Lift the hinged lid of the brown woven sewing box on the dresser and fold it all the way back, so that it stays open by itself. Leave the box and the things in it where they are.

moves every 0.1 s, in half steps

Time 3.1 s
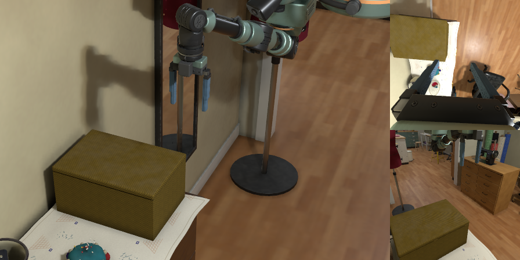C532 R504726627500600500592500461080e551695675

hold
R495508505496500502500
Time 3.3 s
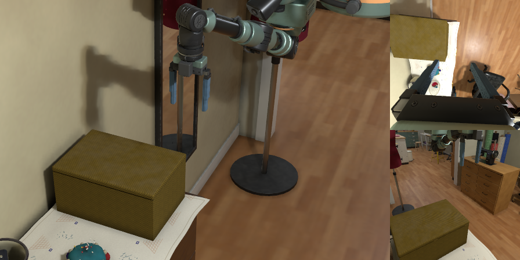C532 R504726627500600500592500461080e551695675

R490520515492500503500
R489528523489500505500
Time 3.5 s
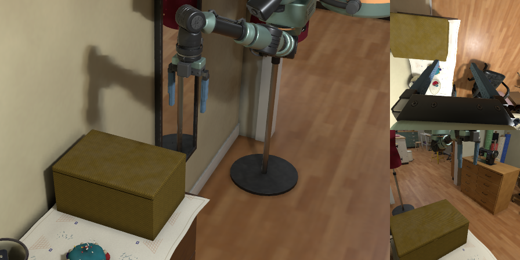C532 R502729629499600496592500461080e557696672

R486536533485500506500
R483542542483500508500
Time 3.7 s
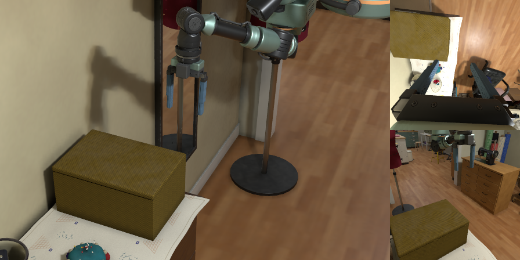C532 R501734633496599489592499461080e565698669

R480548552479500510500
R476556564475500511500e556512488
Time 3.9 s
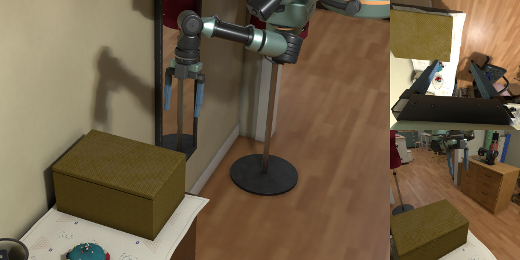C532 R499738637493598482592499461080e572700667

R475560572474502513500e543508493
R477560578472502513500e525506497
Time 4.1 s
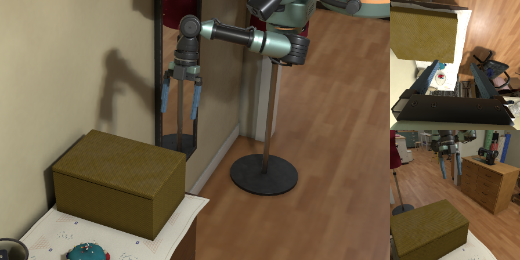C532 R496746647487594469592500461080e577701667

R477560578472500513500e508504499
R477560578472500513500e487520492
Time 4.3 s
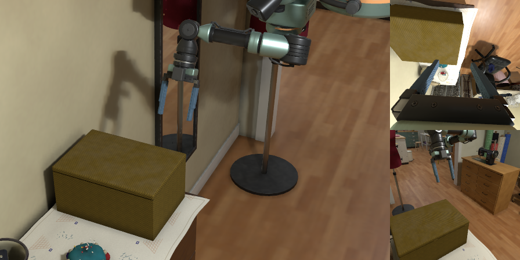C532 R493753655483589459592500461080e578701667

R475560578472502513500e465534490
R475560576470502513500
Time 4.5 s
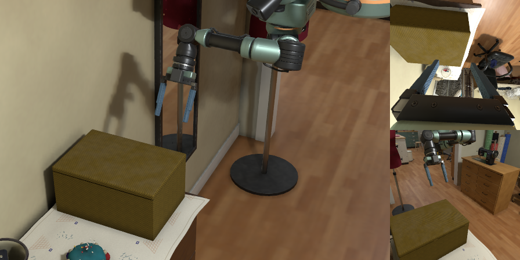C532 R490760664478583449592500460080e574705665

R475562574470500513500
R472562571472500513500
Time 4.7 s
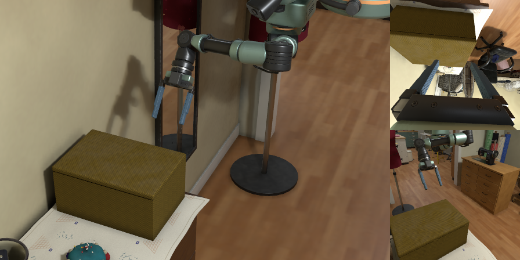C532 R488765670475577442592499460080e566706666

R470566567472500513500e394512528
R467570561470500515500e382522541
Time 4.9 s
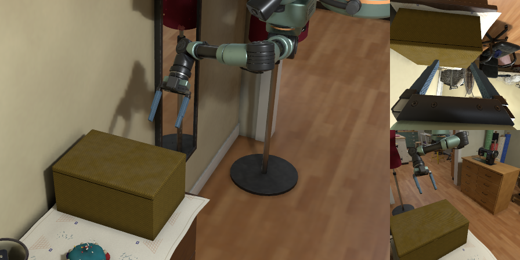C532 R484774679471567431592500460080e554708669

R462574552470500515500e379546550
R459578543472500513500
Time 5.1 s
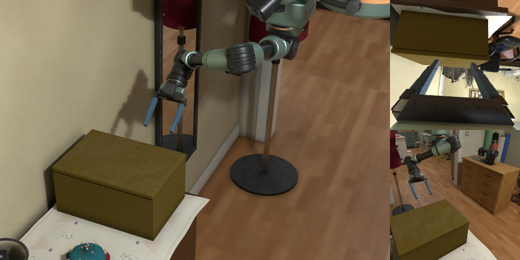C532 R481780684468559426592500460080e541713674

R458574529473500511500
R460568517477500509500
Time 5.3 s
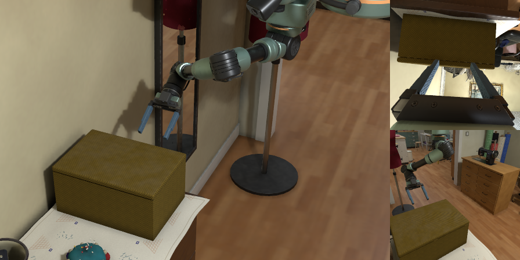C532 R475791688465547419592499461080e530721681

R467556508481500508500e450552545
R474542501485500506500
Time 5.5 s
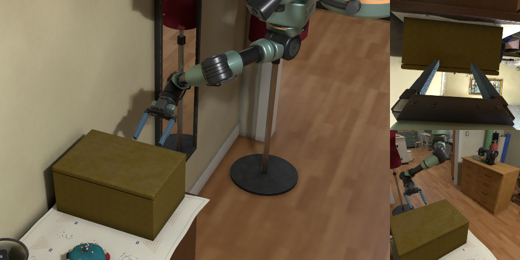C532 R471796688464540415592499461080e524728686

R484526500491502505500
R494510499
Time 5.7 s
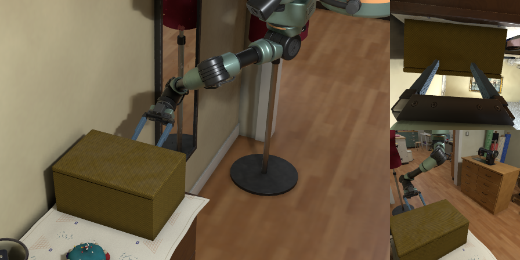C532 R470799688463537415592500460080e522731689

hold
hold
